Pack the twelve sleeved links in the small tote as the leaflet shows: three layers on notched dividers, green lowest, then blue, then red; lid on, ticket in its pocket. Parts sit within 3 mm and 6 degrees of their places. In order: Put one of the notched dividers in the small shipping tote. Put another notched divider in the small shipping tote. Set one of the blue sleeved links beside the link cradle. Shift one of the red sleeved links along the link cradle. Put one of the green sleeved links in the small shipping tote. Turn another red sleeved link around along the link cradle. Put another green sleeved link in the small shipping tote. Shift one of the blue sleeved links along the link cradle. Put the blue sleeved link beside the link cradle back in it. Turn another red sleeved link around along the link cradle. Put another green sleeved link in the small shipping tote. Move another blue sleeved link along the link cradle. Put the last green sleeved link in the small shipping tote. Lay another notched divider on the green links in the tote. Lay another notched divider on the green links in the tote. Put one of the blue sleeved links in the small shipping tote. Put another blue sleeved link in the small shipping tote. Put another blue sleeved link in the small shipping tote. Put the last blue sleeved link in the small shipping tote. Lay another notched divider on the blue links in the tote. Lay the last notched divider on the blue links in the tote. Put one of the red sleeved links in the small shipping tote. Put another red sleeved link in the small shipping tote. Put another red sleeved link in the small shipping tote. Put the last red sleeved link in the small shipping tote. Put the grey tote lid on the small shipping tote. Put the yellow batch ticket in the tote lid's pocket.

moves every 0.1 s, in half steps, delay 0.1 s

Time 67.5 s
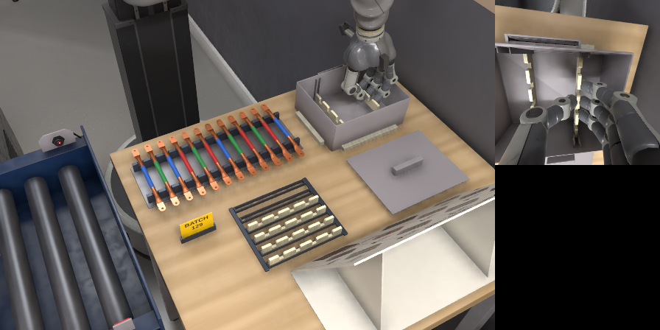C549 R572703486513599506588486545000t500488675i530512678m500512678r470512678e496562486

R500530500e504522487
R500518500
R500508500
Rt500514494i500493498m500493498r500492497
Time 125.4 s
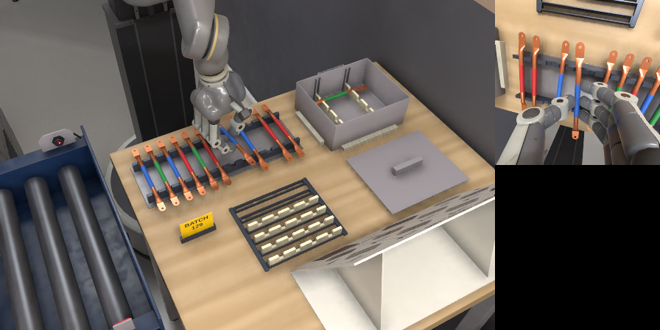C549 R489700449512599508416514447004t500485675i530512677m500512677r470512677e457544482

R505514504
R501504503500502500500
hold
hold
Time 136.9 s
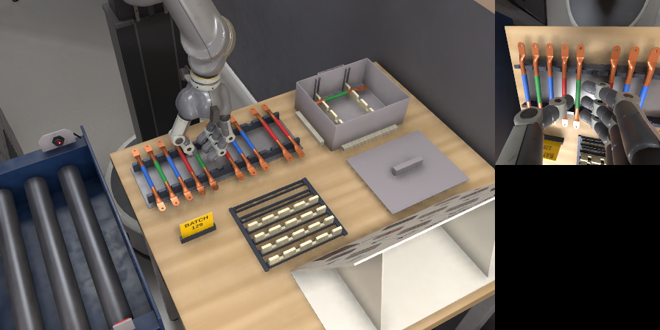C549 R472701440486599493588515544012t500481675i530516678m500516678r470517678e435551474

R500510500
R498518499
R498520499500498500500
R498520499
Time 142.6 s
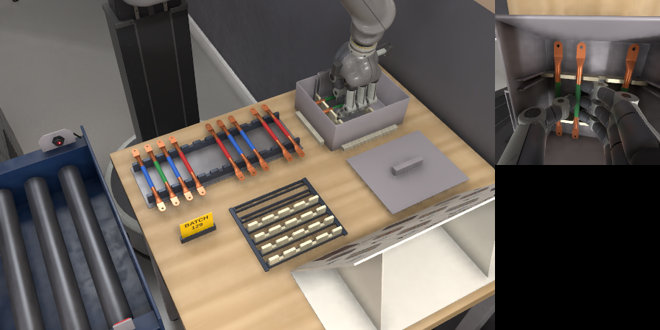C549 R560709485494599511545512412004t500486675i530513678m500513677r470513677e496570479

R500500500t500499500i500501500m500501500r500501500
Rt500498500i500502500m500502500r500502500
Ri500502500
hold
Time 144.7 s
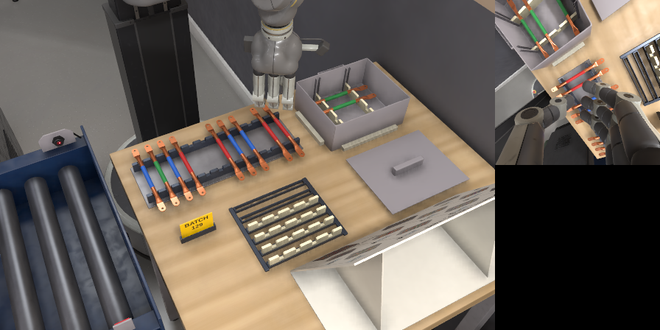C549 R511679457503599512480512403011t500482675i530517678m500516678r470516678e454540486

R381514444500544500500
R381518444500544500500
R381522444499544502500
R383526444499544502500e448512486
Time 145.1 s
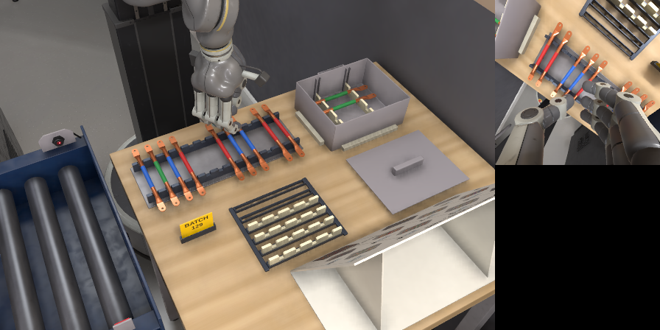C549 R485683445507599511449513415011t500482675i530517678m500516678r470517678e442538487

R385530447500544500500
R383536446500544500500
R388542448499542502500
R401546454499538502500
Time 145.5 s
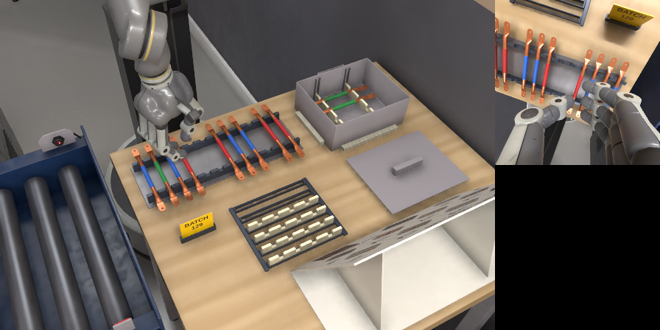C549 R459690433510599508423513437011t500482675i530517678m500516678r470517678e430542483

R415548463497532501500
R441544475497520501500
R471534487497510501500e483524482
R491518495
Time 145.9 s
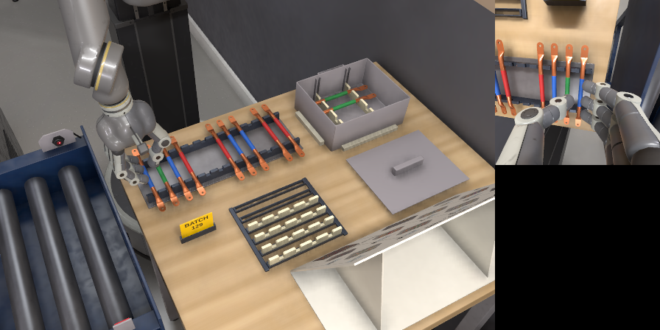C549 R443700425511599506412513454011t500482675i530517678m500516678r470517678e422550477

hold
hold
R502498501500500500500
hold
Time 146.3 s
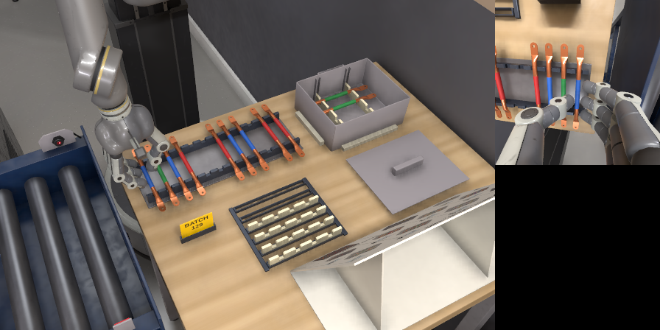C549 R443702425511599505411512455011t500482675i530517678m500516678r470517678e421552476

R500502500
R502508501
R504516501
R502520501
R500520500
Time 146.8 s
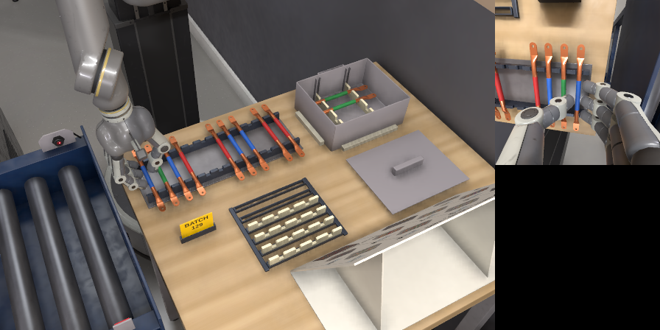C549 R443703425511599505411512455011t500482675i530517678m500516678r470517678e421553475

R500518500
R501516503
hold
Rt500499501
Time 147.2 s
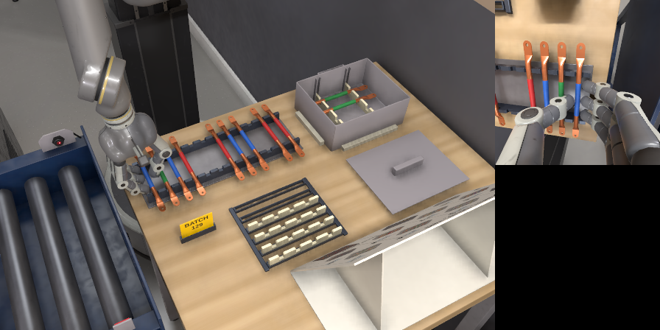C549 R443707425511599505412512455010t500482675i530517678m500516678r470517678e421555472

Rt500502501i500496500m500497500r500497500
Rt500503501m500496500r500496500
Ri500496500r500496500
Rt500499500i500495500m500496500r500496500
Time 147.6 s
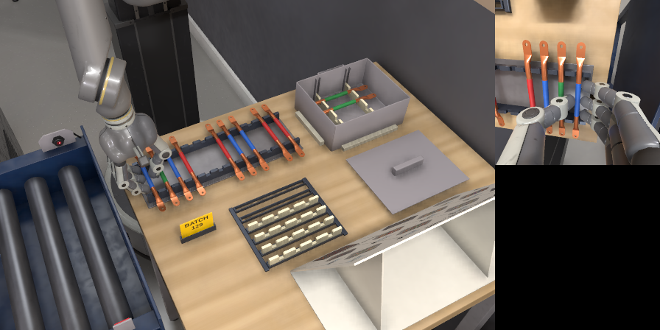C549 R443708425511599505412512455007t500484675i530515678m500515678r470515678e421555472

Rt500501500i500499500m500501500r500501500
Rt500507497i500497499m500498499r500498499
Rt500513495i500495498m500495498r500496498
Rt500516493i500493497m500492497r500492497
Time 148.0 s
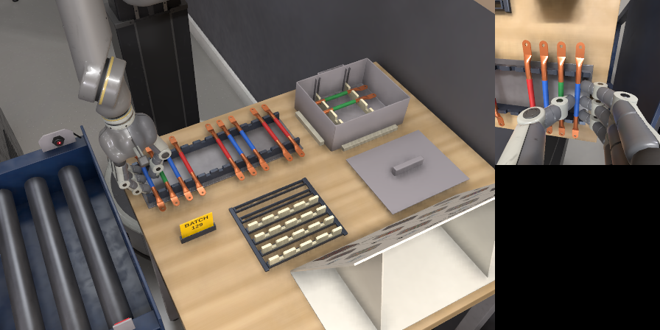C549 R443708425511599505411512455006t500484676i530513678m500514678r470514678e421555472

Rt500514494
Ri500492496m500492497r500492497
hold
hold
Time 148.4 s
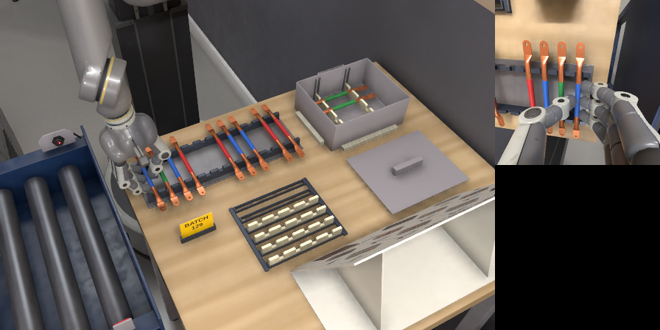C549 R443708425511599505411512455004t500486675i530513678m500513678r470513678e421555472

R500492500i500492497
R500482500
R502472501500492500500
R506466502500480500500
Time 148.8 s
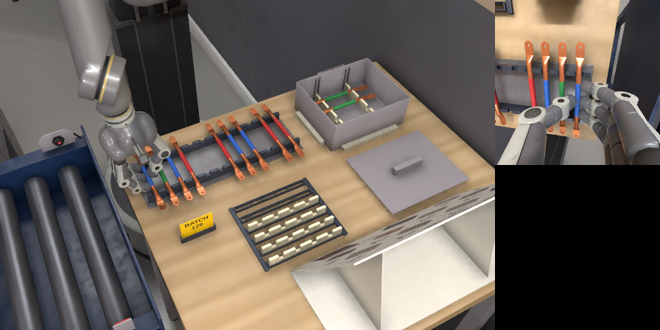C549 R443706425511599505412512455004t500486675i530513678m500513678r470513678e422554473

R513466504500464500500
R518470510502448501500
R522474511502436501500
R524478510502428501500e494498505
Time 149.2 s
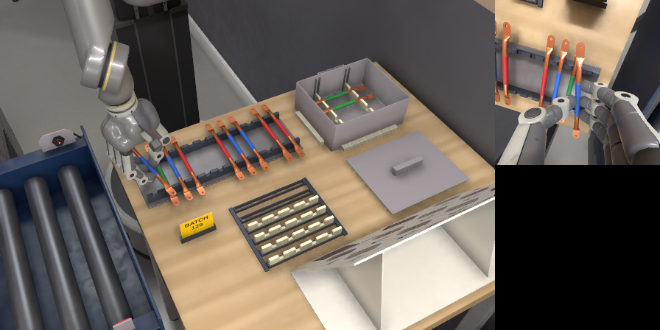C549 R446699427509599508427512433004t500486675i530513678m500513678r470513678e422550477

R524484510503426499500e496502501
R524488512503428499500e503502499
R524490512500428500500e505500497
R524492512500426500500
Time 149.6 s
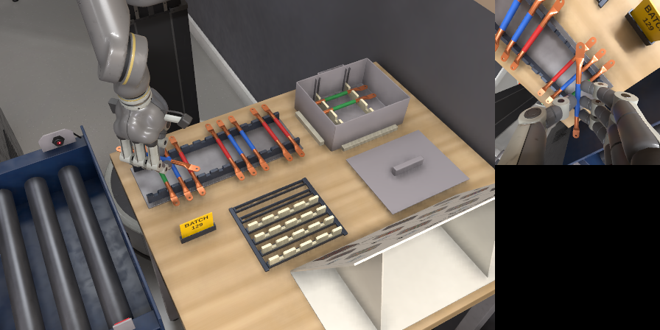C549 R451695429504599512473513404003t500486675i530513678m500513678r470513678e422550477

R524494512502428501500
R526496512502428501500
R526498512502428501500
R523498514502428501500
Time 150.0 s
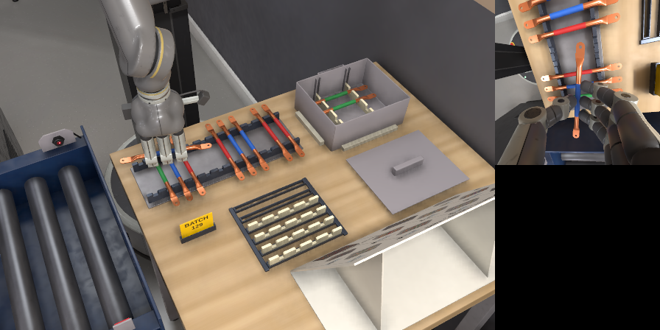C549 R456693431496599513529513405003t500486675i530513678m500513678r470513678e424550477

R524500512500428500500e509500499
R526500512500428500500e509500499
R525502514499428502500e511500499
R524504512499428502500e513500498
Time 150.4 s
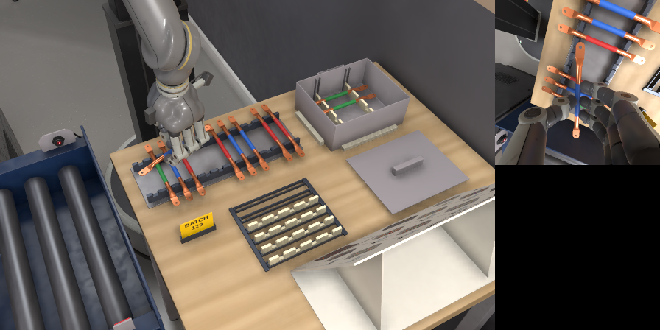C549 R461693434490599509575514435003t500486675i530513678m500513678r470513678e426550476

R523508514502428501500
R523510514500428500500
R523512514500428500500
R524514512500428500500
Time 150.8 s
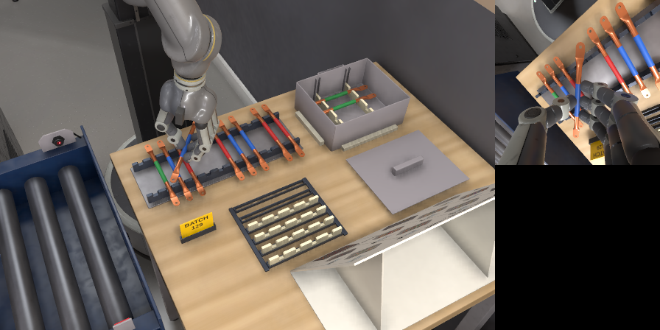C549 R466695437486599502598514486003t500486675i530513678m500513678r470513678e429550476

R519522512499434502500
R518526510500444500500e508512488
R512528508500462500500e503518484
R505528504498480499500
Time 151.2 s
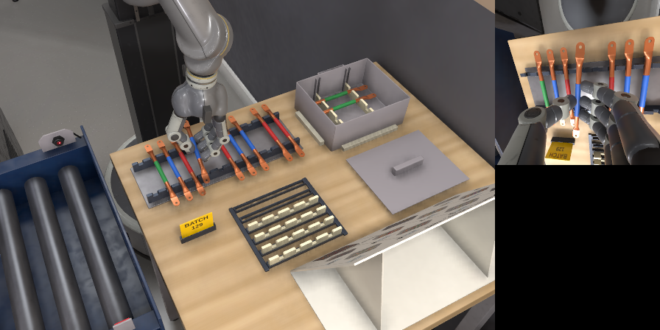C549 R471700439486599495592515535003t500486675i530513678m500513678r470513678e432551474

R501518503500490500500
hold
hold
R500508500498502499500
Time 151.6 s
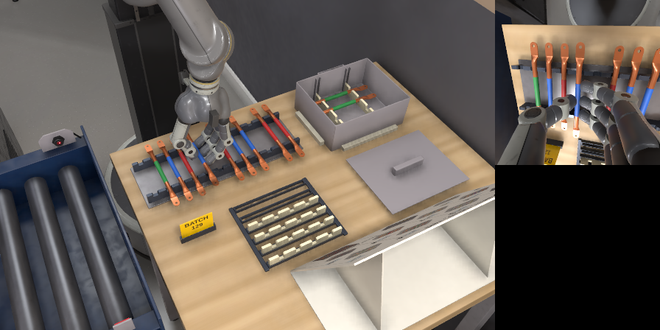C549 R472704440486599494588515545003t500486675i530513678m500513678r470513678e433554472

R503518499
R502520501500502500500
R500516500
R498508499
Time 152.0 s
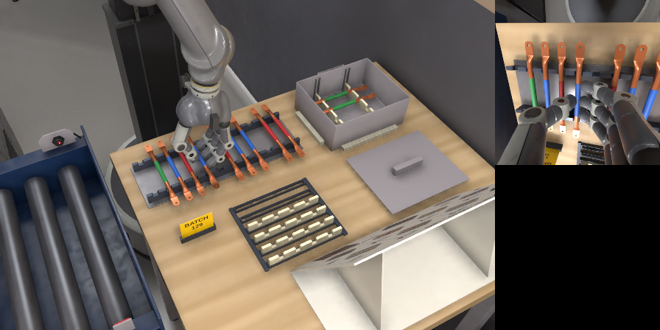C549 R472707440486599493589515544003t500486675i530513678m500513678r470513678e434555470

R500502500t500510496i500494498m500493498r500494498
R500502500t500503499i500498499m500498499r500498499
Rt500499500i500501500m500501500r500501500
Rt500498500i500502500m500502500r500502500
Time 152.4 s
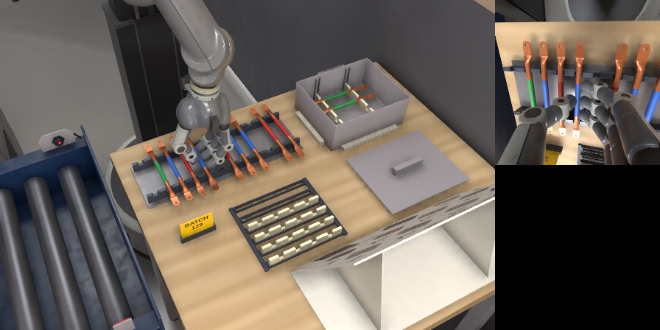C549 R472708440487599493589515543004t500486675i530513678m500513678r470514678e434556470

Rt500498500i500502500m500503500r500503500
Ri500502500m500502500r500502500
hold
Rr500499500
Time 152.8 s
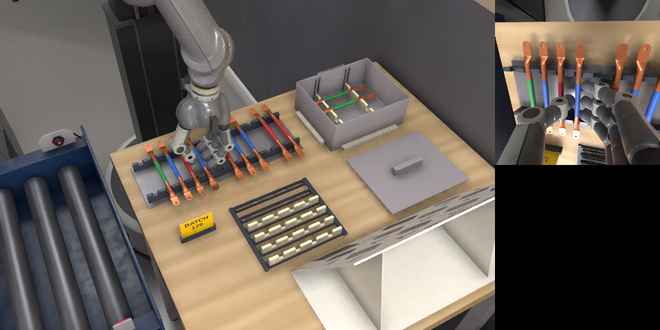C549 R472708440487599493589515543009t500484675i530515678m500516678r470516678e434556469

Rr500499500
hold
Rt500499499
R500498500
R500490500
R500482500r500501500
R500472500501500498500t500499501
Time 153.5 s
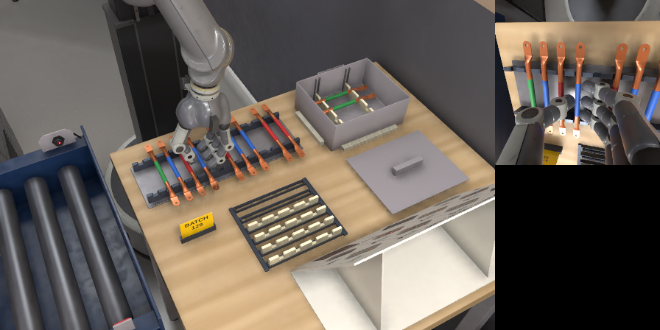C549 R472707440487599493589515543010t500483675i530516678m500516678r470516678e434556470

R493466496501500496500t500498501i500501500
R466468483506500487500m500501500e448480526
R438474470512498476500e416490528
R418488460515498471500e397508522
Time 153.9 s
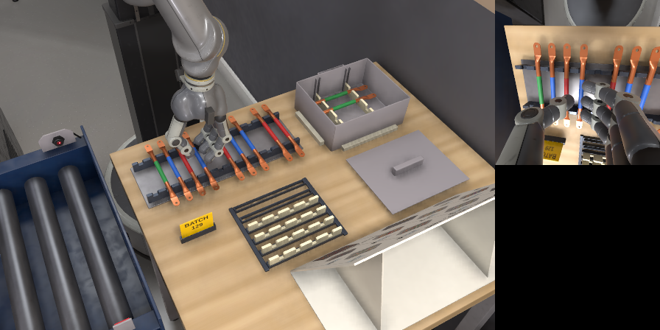C549 R469700438491599495589510544011t500482675i530517678m500516678r470517678e428551475

R413498456516500469500e389530513
R429510465512500474500e410538505
R453518477507500483500e442536497
R478516489505500491500e468526494
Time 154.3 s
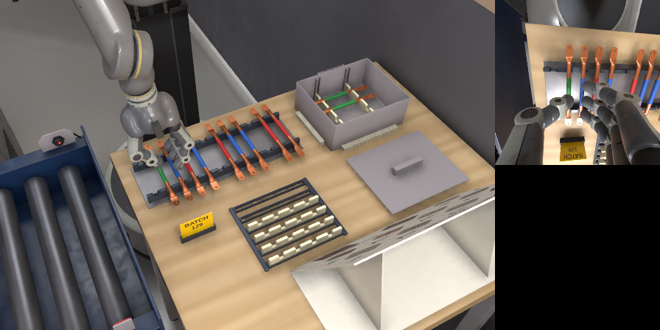C549 R452699430512599506589487544013t500481675i530517678m500517678r470517678e407555478

R493508496
R498502499
hold
hold
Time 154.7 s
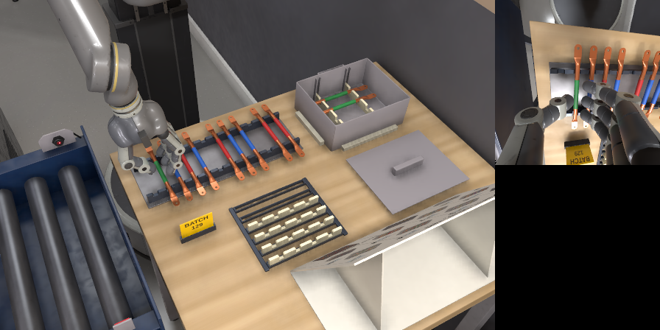C549 R450702429516598508588482544013t500481675i530517678m500517678r470517678e403559477

R500504500
R502512501
R502518501
R502520501
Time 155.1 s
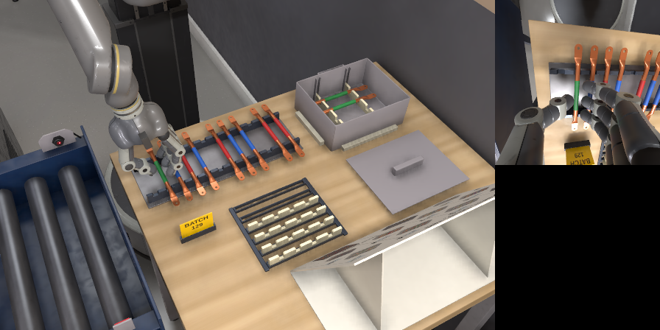C549 R450703429516598508588483544013t500481675i530517678m500517678r470517678e403560477

R502520501
R502518501
R502512501
hold
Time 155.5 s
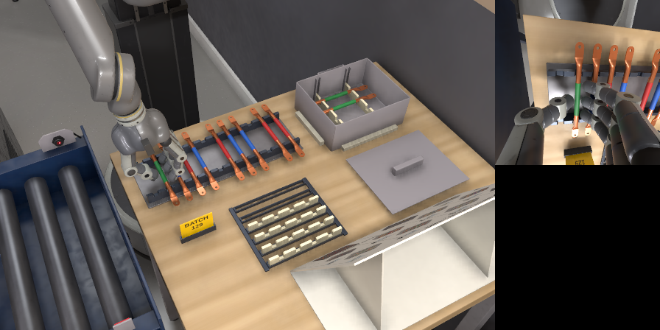C549 R450708429516598508588483544012t500481675i530517678m500517678r470517678e403562474

hold
Rt500504500i500496500m500496500r500496500
hold
Ri500496500m500496500r500496500
